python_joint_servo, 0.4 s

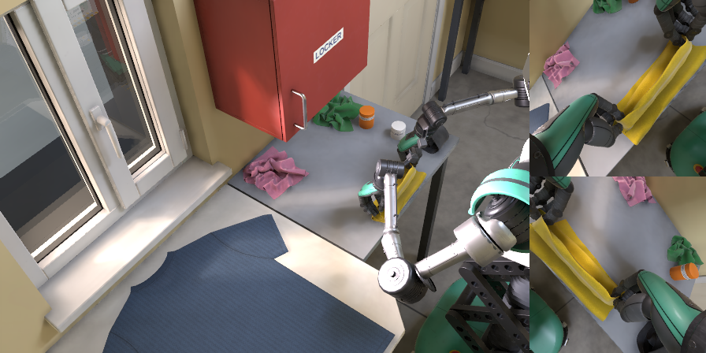R joints 56 43 -65 113 48 -84 46, 436 -105 806, -32 -10 -94, 91 25 -34, 0, tips 15 51 120, 24 58 126, 4 51 123, -12 50 121, -28 52 109. L joints 45 42 -53 116 44 -89 42, 427 116 805, -33 8 -94, -91 24 34, 0, tips 15 -49 120, 27 -54 126, 4 -56 126, -12 -50 122, -28 -52 109. Torso joints 233. Base. Camera -88 1105 2169, 48 -48 -73, -77 -63 -9
right.servo_j([0.976, 0.757, -1.128, 1.977, 0.841, -1.468, 0.800])
right.gripper.move(0.000)
right.move_thumb(0.015, 0.051, 0.120)
right.move_index(0.024, 0.058, 0.126)
right.move_middle(0.004, 0.051, 0.123)
right.move_ring(-0.012, 0.050, 0.121)
right.move_little(-0.028, 0.052, 0.109)
left.servo_j([0.784, 0.736, -0.924, 2.022, 0.761, -1.547, 0.731])
left.gripper.move(0.000)
left.move_thumb(0.015, -0.049, 0.120)
left.move_index(0.027, -0.054, 0.126)
left.move_middle(0.004, -0.056, 0.126)
left.move_ring(-0.012, -0.050, 0.122)
left.move_little(-0.028, -0.052, 0.109)
torso.move(0.233)
base.move(0.000, 0.000, 0.000)

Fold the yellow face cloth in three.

right.servo_j([0.976, 0.757, -1.129, 1.978, 0.839, -1.468, 0.801])
right.gripper.move(0.010)
right.move_thumb(0.015, 0.030, 0.125)
right.move_index(0.020, 0.058, 0.125)
right.move_middle(0.004, 0.058, 0.125)
right.move_ring(-0.012, 0.059, 0.121)
right.move_little(-0.028, 0.060, 0.109)
left.servo_j([0.784, 0.736, -0.924, 2.022, 0.762, -1.548, 0.731])
left.gripper.move(0.010)
left.move_thumb(0.015, -0.032, 0.125)
left.move_index(0.020, -0.058, 0.125)
left.move_middle(0.004, -0.059, 0.125)
left.move_ring(-0.012, -0.058, 0.122)
left.move_little(-0.028, -0.061, 0.109)
